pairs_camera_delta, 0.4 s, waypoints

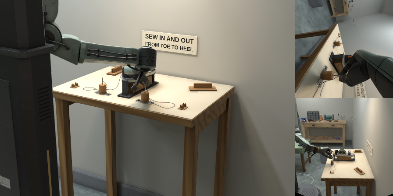R -12 -64 1702, 40 45 80, -72 -39 58, 0, tips 19 46 149, 22 64 151, 8 53 81, -13 49 72. Base. Camera 1380, 1 -95 -33

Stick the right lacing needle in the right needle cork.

position x=-2 y=+7 z=+2 rotation rx=-0.2 ry=-0.2 rz=+0.4 thumb thumb_x=+1 thumb_y=+6 thumb_z=-2 index index_x=+1 index_y=-7 index_z=-2 middle middle_x=+0 middle_y=+0 middle_z=+0 ring ring_x=+0 ring_y=+0 ring_z=+0
